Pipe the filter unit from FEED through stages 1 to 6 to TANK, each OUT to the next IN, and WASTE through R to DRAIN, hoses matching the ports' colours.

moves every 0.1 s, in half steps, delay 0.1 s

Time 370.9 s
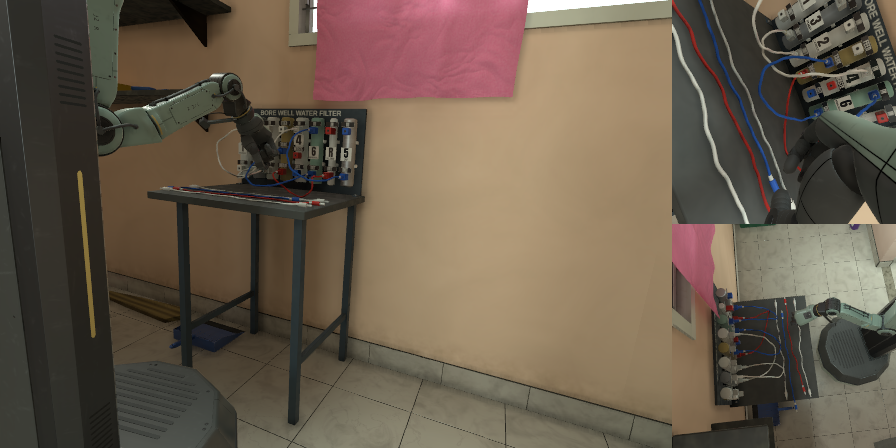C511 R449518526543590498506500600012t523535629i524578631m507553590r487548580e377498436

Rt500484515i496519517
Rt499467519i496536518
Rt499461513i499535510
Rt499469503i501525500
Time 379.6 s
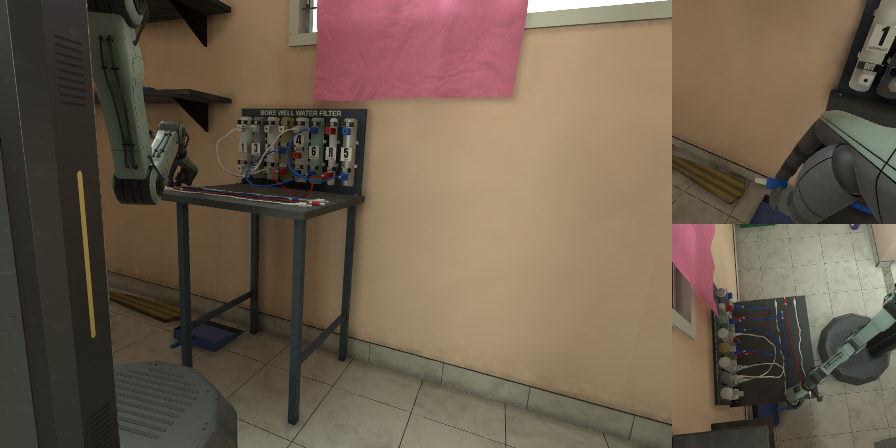C511 R348542591456589516534500594000t519544648i521570650m508553579r487549571e379528474

hold
Rm500501497r500501498
hold
Rr500502499
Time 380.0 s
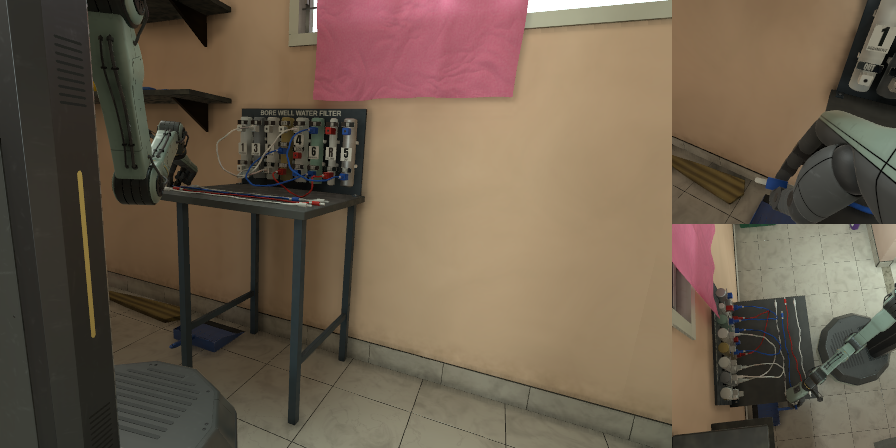C511 R347542590456589516534500594000t519544648i521570650m508554576r487550568e379528474

R502492499
R502478499
R502456499
R503432498502502499500
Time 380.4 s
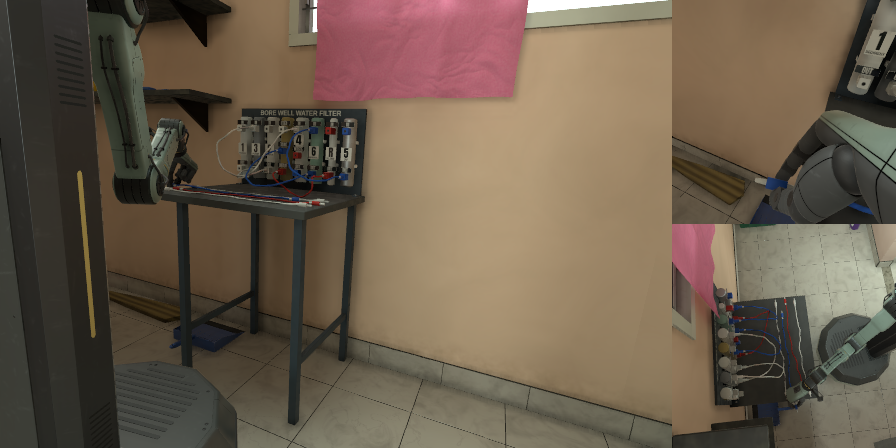C511 R348537590456589516534500594000t519544648i521570650m508554576r487552568e379528476

R510410494502506499500
R518392487503508498500
R525384483503510498500
R528382481503514498500
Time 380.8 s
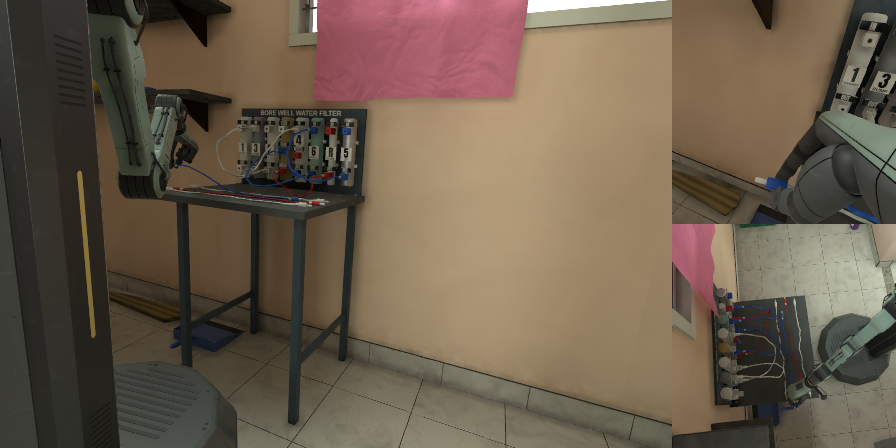C511 R351515588459588521540497592000t519544648i521570650m508554576r487552568e378525484

R542390476503522498500
R561402470504534500500
R580422463505544501500
R595446461505552501500
